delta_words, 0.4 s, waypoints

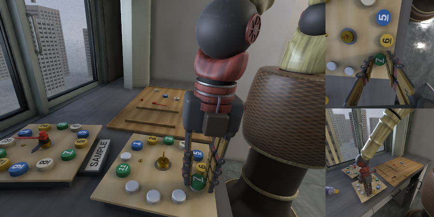R 89 260 258, 0 100 1, 100 0 -6, 31. Base. Camera 334, 2 39 92, 100 -5 0

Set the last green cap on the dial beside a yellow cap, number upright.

R down 8 tipaway 0 open 15 B500500500
